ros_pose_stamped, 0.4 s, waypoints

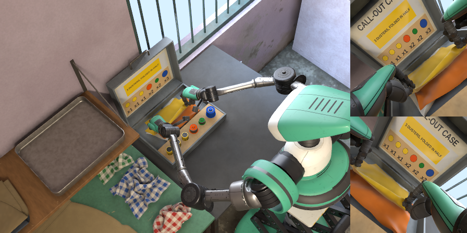R 704 -7 61, 22 5 -97, 96 15 22, 0, tips 13 42 121, 23 42 123, 6 55 122, -10 43 56, -22 42 51. L 701 185 59, 23 -4 -97, -96 13 -23, 0, tips 14 -41 122, 24 -46 124, 5 -53 123, -10 -43 56, -22 -41 51. Base. Camera -221 751 1751, 45 -33 -83, -70 -71 -10
right_pose: {position: {x: 0.7038, y: -0.0073, z: 0.0608}, orientation: {x: 0.647, y: 0.754, z: 0.090, w: 0.068}}
right_gripper: {position: 0.0000}
right_thumb: {thumb_x: 0.0128, thumb_y: 0.0420, thumb_z: 0.1213}
right_index: {index_x: 0.0227, index_y: 0.0421, index_z: 0.1227}
right_middle: {middle_x: 0.0064, middle_y: 0.0546, middle_z: 0.1225}
right_ring: {ring_x: -0.0104, ring_y: 0.0427, ring_z: 0.0559}
right_little: {little_x: -0.0218, little_y: 0.0418, little_z: 0.0510}
left_pose: {position: {x: 0.7011, y: 0.1849, z: 0.0589}, orientation: {x: -0.652, y: 0.750, z: -0.089, w: 0.073}}
left_gripper: {position: 0.0000}
left_thumb: {thumb_x: 0.0135, thumb_y: -0.0410, thumb_z: 0.1224}
left_index: {index_x: 0.0244, index_y: -0.0456, index_z: 0.1242}
left_middle: {middle_x: 0.0047, middle_y: -0.0528, middle_z: 0.1226}
left_ring: {ring_x: -0.0104, ring_y: -0.0434, ring_z: 0.0560}
left_little: {little_x: -0.0218, little_y: -0.0415, little_z: 0.0507}
base: {forward: 0.0000, left: 0.0000, turn_left: 0.000}

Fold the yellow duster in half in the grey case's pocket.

right_pose: {position: {x: 0.6877, y: -0.0079, z: 0.0521}, orientation: {x: 0.648, y: 0.756, z: 0.075, w: 0.049}}
right_thumb: {thumb_x: 0.0186, thumb_y: 0.0641, thumb_z: 0.1101}
right_index: {index_x: 0.0176, index_y: 0.0316, index_z: 0.1174}
right_middle: {middle_x: 0.0056, middle_y: 0.0456, middle_z: 0.1180}
right_ring: {ring_x: -0.0101, ring_y: 0.0423, ring_z: 0.0561}
right_little: {little_x: -0.0214, little_y: 0.0418, little_z: 0.0510}
left_pose: {position: {x: 0.6861, y: 0.1847, z: 0.0511}, orientation: {x: -0.653, y: 0.751, z: -0.075, w: 0.055}}
left_thumb: {thumb_x: 0.0189, thumb_y: -0.0672, thumb_z: 0.1091}
left_index: {index_x: 0.0178, index_y: -0.0323, index_z: 0.1173}
left_middle: {middle_x: 0.0053, middle_y: -0.0432, middle_z: 0.1177}
left_ring: {ring_x: -0.0102, ring_y: -0.0433, ring_z: 0.0559}
left_little: {little_x: -0.0214, little_y: -0.0413, little_z: 0.0510}
